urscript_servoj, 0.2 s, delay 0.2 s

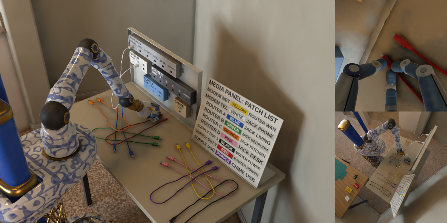R joints -24 62 -25 111 2 -29 -149, 639 -19 794, 69 -16 -71, -69 17 -71, 9, tips 0 -17 147, 8 5 143, -9 5 144. Torso joints 570. Base. Camera -570 -1078 2030, 62 50 -60, 63 -78 0
servoj([-0.4258, 1.0736, -0.4343, 1.9286, 0.0349, -0.5132, -2.5944])
rq_move(240)
set_thumb([0.000, -0.017, 0.147])
set_index([0.008, 0.005, 0.143])
set_middle([-0.009, 0.005, 0.144])
set_torso([0.570])
set_base([0.000, 0.000, 0.0000])

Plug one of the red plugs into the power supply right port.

rq_move(255)
set_index([0.001, 0.003, 0.139])
set_middle([-0.005, 0.006, 0.142])
set_base([0.000, 0.000, 0.0002])
